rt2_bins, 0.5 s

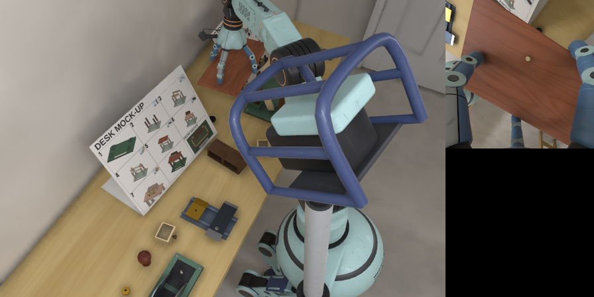R 394 -263 281, -3 19 -98, 3 -98 -19, 139, tips 0 -65 151, 75 33 145, -77 36 144. Base. Camera -38 613 1167, 27 -53 -80, -89 -46 1

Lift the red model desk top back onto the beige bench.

0 154 215 153 128 124 133 33 128 128 128 128 128 128 128 128 128 128 128 128
